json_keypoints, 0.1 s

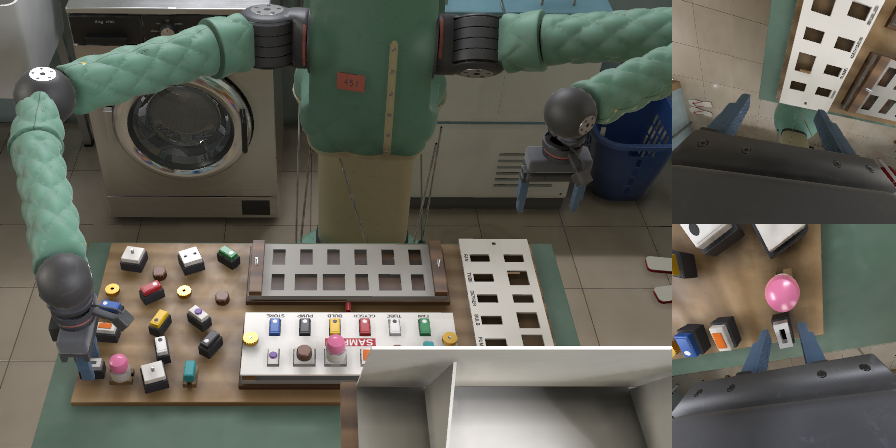R 914 -460 45, 0 1 -100, 100 10 0, 38. L 592 342 181, 0 0 -100, 7 -100 0, 90. Base. Camera 1801 -3 1232, -73 -3 -68, -6 100 2
{"right": {"points": [914.8, -461.2, 164.8, 885.3, -463.3, 44.9, 943.3, -457.6, 44.7]}, "left": {"points": [592.9, 341.4, 301.4, 596.5, 286.7, 181.3, 588.4, 396.4, 181.5]}, "base": [0.0, 0.0, 0.000]}

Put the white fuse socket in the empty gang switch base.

{"right": {"points": [913.9, -461.7, 156.0, 884.6, -463.8, 36.1, 942.5, -458.2, 36.0]}, "left": {"points": [592.8, 341.5, 301.5, 596.4, 286.7, 181.4, 588.2, 396.4, 181.5]}}
